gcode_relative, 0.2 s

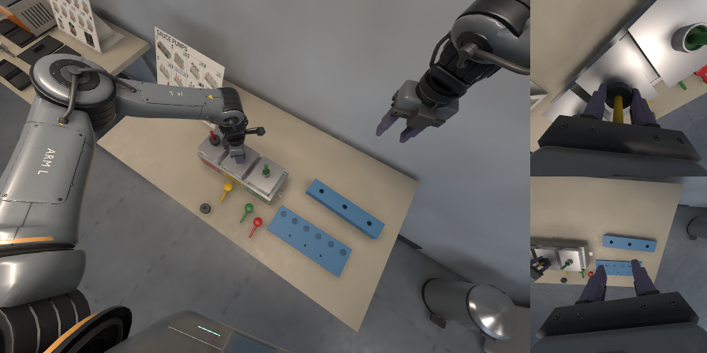R 570 -181 459, 1 0 -100, -2 -100 0, 46. L 527 230 162, 0 0 -100, -92 -40 0, 42. Base. Head 19 69. Camera 213 18 867, 35 12 -93, 32 -95 0

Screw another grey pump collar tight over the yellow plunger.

T2 G91 G1 X0.0 Y0.0 Z0.0 A0.0 B0.0 C-19.9 S34.0
